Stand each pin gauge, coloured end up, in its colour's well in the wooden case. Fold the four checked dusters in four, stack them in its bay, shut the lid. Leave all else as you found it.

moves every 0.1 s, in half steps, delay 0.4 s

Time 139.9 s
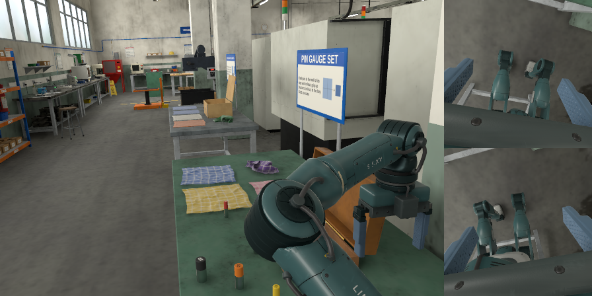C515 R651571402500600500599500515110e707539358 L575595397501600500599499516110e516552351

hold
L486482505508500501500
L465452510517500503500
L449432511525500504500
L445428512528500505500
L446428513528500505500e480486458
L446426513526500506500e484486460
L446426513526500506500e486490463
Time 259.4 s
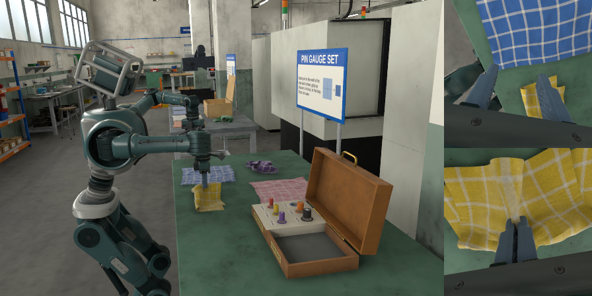C515 R473643617500600500515500401002e475572544 L458610683500600500593500464050e401552732

R500512500
R500522500
R502526499
R503524500
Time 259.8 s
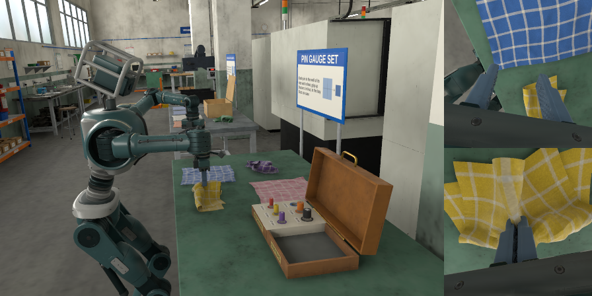C515 R473643617500600500514500401002e475572544 L458611683500600500593500464050e401552732

R500526500502498499500
R498526501
R500526500
R500526500
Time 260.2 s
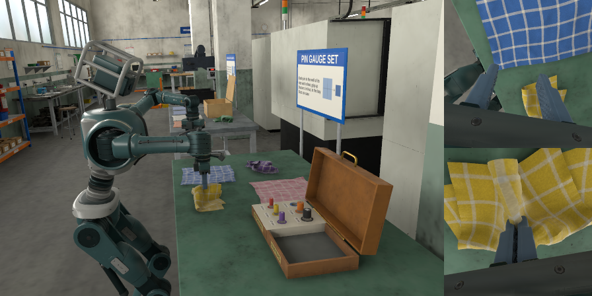C515 R473647617500600499514500401002e475575544 L458611683500600500593500464050e401552732

R500526500
R500524500
R500524500
R500524500
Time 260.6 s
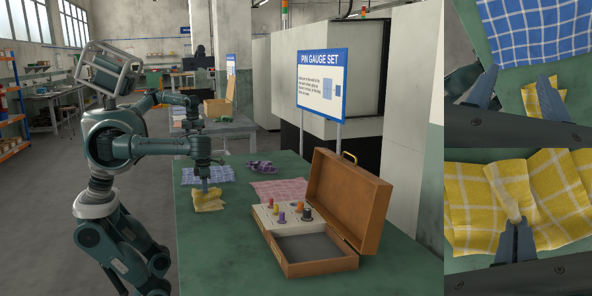C515 R473654617500600500515500401002e475578545 L458611683500600500593500464050e401552732

R500516500
hold
hold
hold
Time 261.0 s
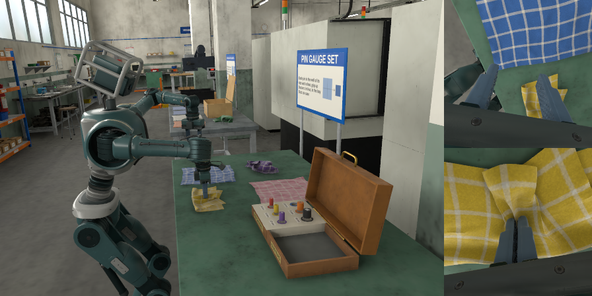C515 R473658617500600500515500401002e475581545 L458611683500600500593500464050e401552732

R502502499500500500540
R502504499500500500540
R500504500500500500540
R500500500500500500540
R500500500500500500540
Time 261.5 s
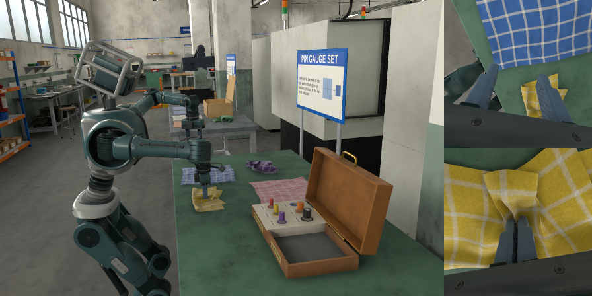C515 R473659617500600500515500401007e475581545 L458611683500600500593500464050e401552732

R500500500500500500540
R500502500500500500539
hold
hold
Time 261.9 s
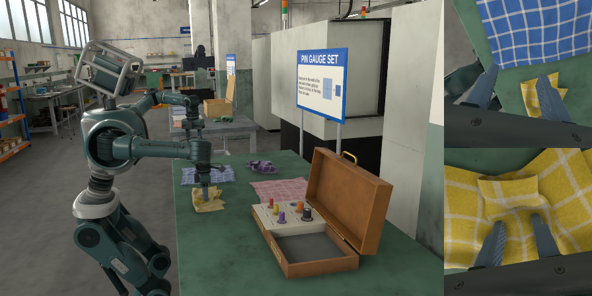C515 R473659616500600500515500401043e475582545 L458611683500600500593500464050e401552732

hold
hold
hold
R494466499
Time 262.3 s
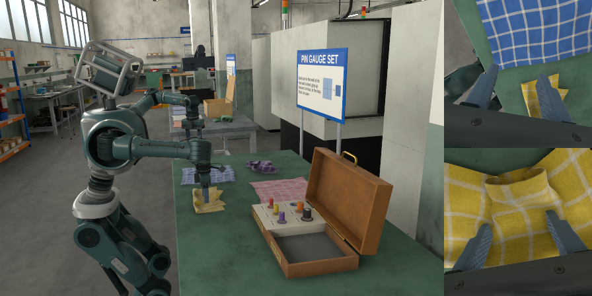C515 R473659617500600500516500401079e475582545 L458611683500600500593500464050e401552732

R487434499501500502500
R479418498
R471422493
R468424493
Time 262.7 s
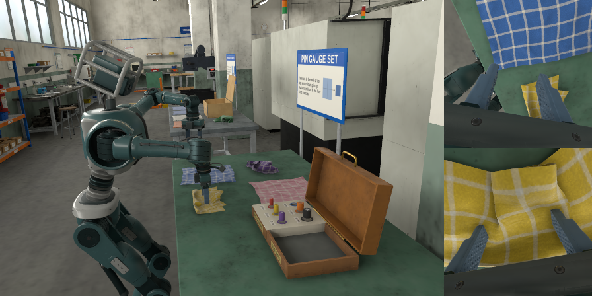C515 R473657616500600500515500401082e475580545 L458611683500600500593500464050e401552732

R468424493
R468424493498500501500e497452495
R468424493
R468424496
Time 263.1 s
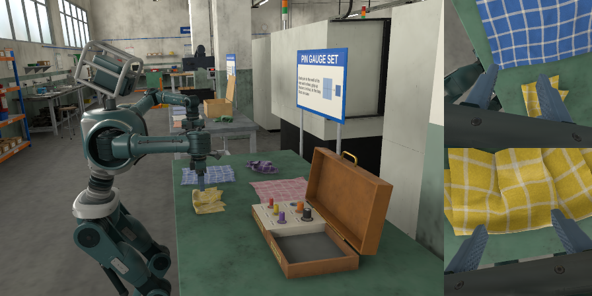C515 R467640616500600501515501401082e475571542 L458611683500600500593500464050e401552732

R469430495
R482456495
hold
R500500500
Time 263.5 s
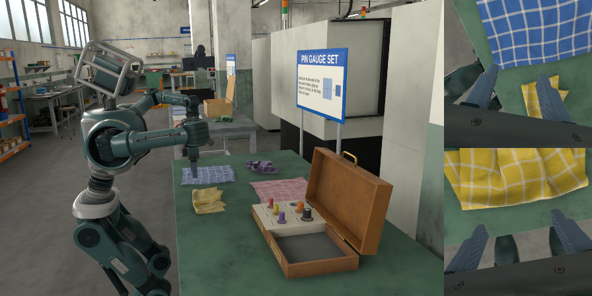C515 R461624615500600500515500401082e474562541 L458611683500600500593500464050e401552732

hold
R499502498500502500460 L500502497500500500486
R503510490500514500460 L501512487500496500500e508490494
R506518481500528500460 L500522476500490500500
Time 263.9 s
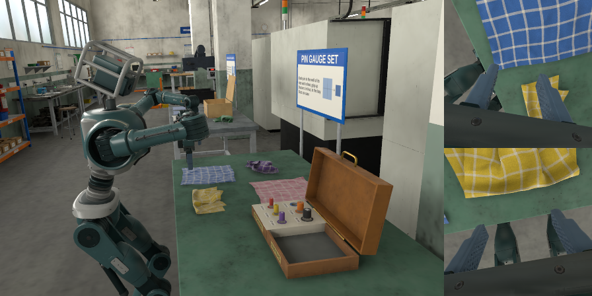C515 R458618614500600500515500401082e473559541 L458611683500600500593500464050e401552732

R507522478500536500466 L500528468502488499500
R507524478500536500500 L500528468502488499500
R507524478500534500500 L500530468500488500500
R506522477500534500500 L501528470500488500500
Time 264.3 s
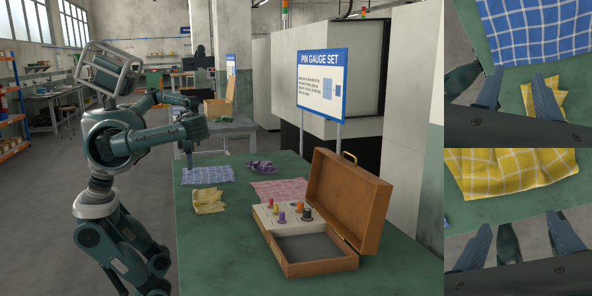C515 R459620612500600500505500400061e473560539 L458613680500600500595500467036e403551731

R506522477500536500500 L500528468500490500500
R506522477500536500500 L500528468499490498500
R507522478500536500500e497504478 L500530468499488498500
R507522478500534500500e496502483 L501528470500488500500
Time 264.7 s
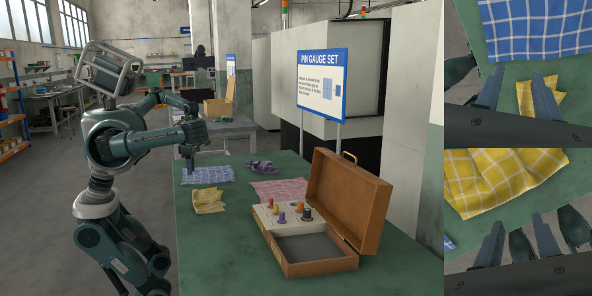C515 R460625607500600500479500402036e473562534 L457619673499600501597501476036e409550729

R507522478500534500500 L501528470500488500500
R506522477500534500500 L500528468500488500500
R506522477500536500500 L500528468500488500500
R507522478500536500500 L500528468499488498500
